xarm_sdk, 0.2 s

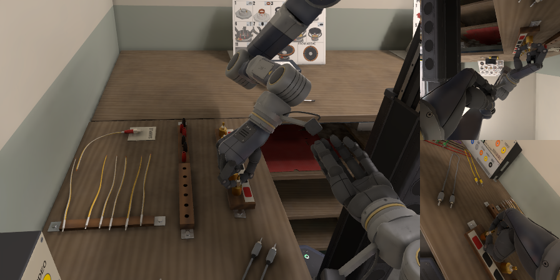R 322 51 38, 7 3 -100, 90 43 8, 2, tips 18 34 106, 19 57 108, 7 45 63, -10 43 57, -22 42 51. L 210 148 193, 34 -82 46, 48 57 66, 0, tips 15 -42 124, 22 -51 126, 4 -50 125, -12 -51 122, -27 -53 109. Base. Camera 466 542 493, -14 -82 -56, -99 15 3
right.set_servo_cartesian([322.0, 51.1, 37.7, 175.3, 0.2, 115.5])
right.set_gripper_position(14)
right.move_thumb(17.5, 34.3, 105.7)
right.move_index(18.7, 56.6, 107.8)
right.move_middle(6.7, 45.1, 63.4)
right.move_ring(-10.0, 43.0, 56.6)
right.move_little(-22.0, 41.9, 51.3)
left.set_servo_cartesian([209.9, 148.4, 193.2, 55.1, 36.0, 0.0])
left.set_gripper_position(0)
left.move_thumb(14.7, -41.6, 123.7)
left.move_index(21.5, -51.1, 125.8)
left.move_middle(4.5, -49.7, 124.7)
left.move_ring(-12.3, -51.1, 121.7)
left.move_little(-27.4, -52.9, 109.4)
base.move(0.0, 0.0, 0.0)

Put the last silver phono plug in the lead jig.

right.set_servo_cartesian([321.8, 49.8, 36.3, 175.4, 0.3, 115.5])
right.set_gripper_position(0)
right.move_thumb(17.7, 36.4, 104.7)
right.move_index(19.5, 51.9, 105.7)
right.move_middle(6.8, 45.1, 63.5)
right.move_ring(-10.1, 43.1, 56.8)
right.move_little(-21.6, 41.9, 51.3)
left.set_servo_cartesian([210.1, 148.6, 193.2, 55.1, 36.0, 0.0])
left.move_thumb(14.7, -43.7, 122.6)
left.move_index(20.7, -47.7, 124.7)
left.move_middle(4.5, -49.2, 124.4)
left.move_ring(-12.3, -51.3, 121.7)
left.move_little(-27.1, -53.0, 109.3)
base.move(0.1, 0.0, 0.0)
